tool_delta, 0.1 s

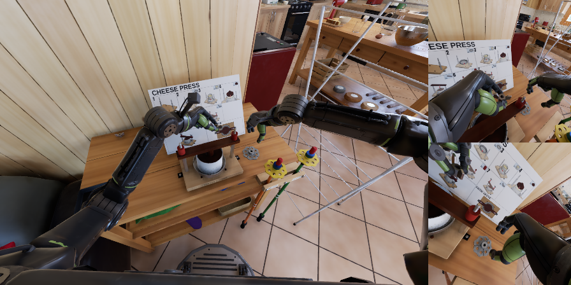R 166 451 434, 2 100 0, -34 0 94, 47, tips 15 16 124, 24 78 125, 7 78 126, -10 40 66, -21 39 60. L 4 387 417, 71 70 8, 10 1 -99, 4, tips 16 -33 124, 15 -61 126, 7 -44 65, -10 -42 57, -22 -41 52. Base. Head 2 49. Camera 603, 0 75 66, 100 0 0

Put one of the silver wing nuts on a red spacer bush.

R500500500500500500501t500500500i500500500m500500500r500500500l500500500 L528507517499500502496t501493498i501507498m500500500r500500500l500500500 B500500500 E499500
